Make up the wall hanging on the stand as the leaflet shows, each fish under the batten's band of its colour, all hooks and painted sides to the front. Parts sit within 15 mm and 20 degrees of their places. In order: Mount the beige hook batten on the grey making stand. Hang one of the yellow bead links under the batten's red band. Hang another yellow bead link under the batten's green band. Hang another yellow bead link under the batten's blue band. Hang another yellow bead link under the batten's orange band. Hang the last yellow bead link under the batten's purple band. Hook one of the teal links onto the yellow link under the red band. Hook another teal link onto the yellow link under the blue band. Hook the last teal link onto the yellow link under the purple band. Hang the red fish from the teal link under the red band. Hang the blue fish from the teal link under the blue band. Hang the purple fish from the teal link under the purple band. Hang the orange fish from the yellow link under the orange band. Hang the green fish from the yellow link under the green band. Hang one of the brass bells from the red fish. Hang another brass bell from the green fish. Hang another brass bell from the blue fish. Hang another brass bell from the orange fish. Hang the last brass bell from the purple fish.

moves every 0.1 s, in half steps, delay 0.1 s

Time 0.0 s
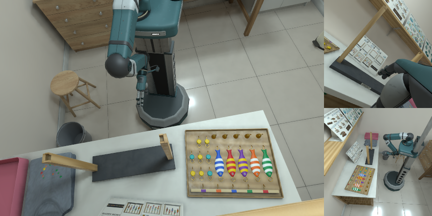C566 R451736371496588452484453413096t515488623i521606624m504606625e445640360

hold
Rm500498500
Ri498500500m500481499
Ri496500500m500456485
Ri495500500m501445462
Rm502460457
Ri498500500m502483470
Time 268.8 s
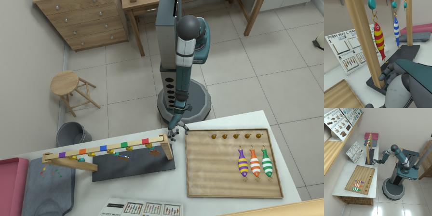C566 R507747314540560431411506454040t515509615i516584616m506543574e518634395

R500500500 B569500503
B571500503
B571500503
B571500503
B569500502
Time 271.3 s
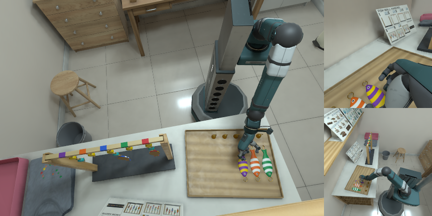C566 R594752286545571446414518453040t515509615i516584616m506543574e606641381

R489534432520498498500
R493536458512498498500
R494534480506500500500
R496522494
R498508500500500500500
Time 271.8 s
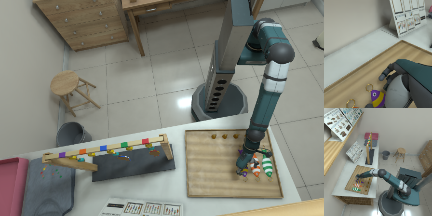C566 R592762271547578459415528455040t515509615i516584616m506543574e604655372

hold
hold
R516506486500498500500
R530514475500494500500
R534528473500494500500
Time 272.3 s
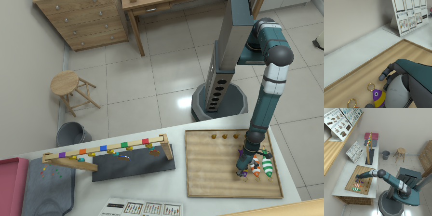C566 R594764269548578460416528453040t515509615i516584616m506543574e605657371

R528536478498496500500
R518538486
R508532494
R502526500500500500500
R500518500
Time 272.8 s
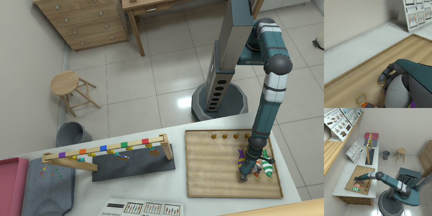C566 R599772265549578461417528451040t515509615i516584616m506543574e607666367

hold
hold
hold
hold
R490500484
R485500468
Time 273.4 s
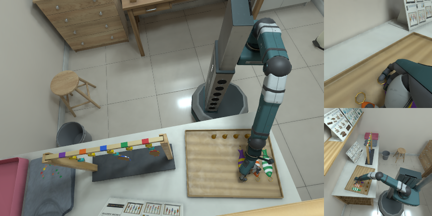C566 R599774265549578461417528451040t515509615i516584616m506543574e607668366

R487500460
R497500460
R511500464
R522500472498496500500
R532500487498494500500
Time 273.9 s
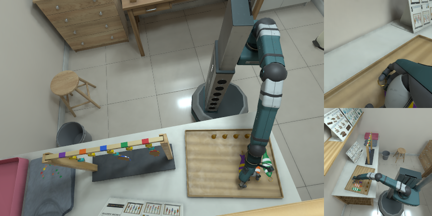C566 R597774255549578461417528451039t515509615i516584616m506543574e607677364

R538500503500494500500
R538500511500494500500i499500501
R534500513
R520500508
hold
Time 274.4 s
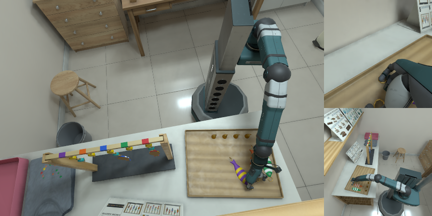C566 R605774255551578463420527447040t515509615i515584616m506543574e610676364

R504500500
hold
hold
hold
Ri500500498
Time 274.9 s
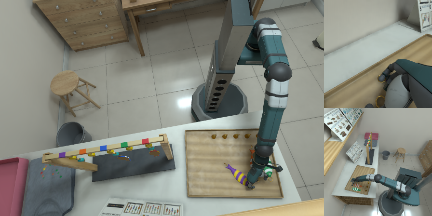C566 R607774256551578463420527447039t515509615i515584617m506543574e611675364

R500490498t501512492i502489491
R500478498t501512491
R498464498502496502500t501510493i501490494
R496458498502494506500t500500499i500501498
R492464494500486512500t501506498i501493498m500500498
R490478492500478518500t500502499i500498500m499500500
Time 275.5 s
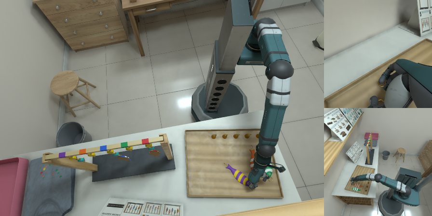C566 R607769255551579464420527446021t516521607i517572608m506543574e611671365

R486488492502474522500i501496499m499500500
R484490490502472524500i500501501m500500501
R482492490502472524500
R482492492502474524500
R482492492500474522500
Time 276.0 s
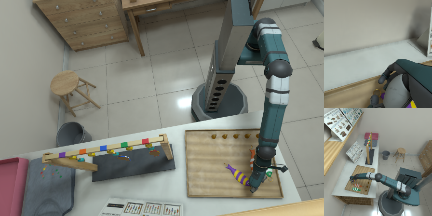C566 R603764253542587475430514430018t516523606i517569607m506543574e609672365

R484492492500474522500
R486496494502478520500
R486498494502482516500
R490504496500486512500
R492508498500490510500
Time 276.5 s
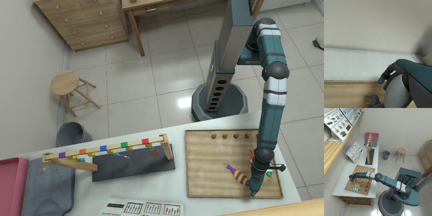C566 R598763252529595485446503416019t516523606i517570608m506543574e608675364

hold
R498502500500498502500
hold
hold
R508520498500496502500
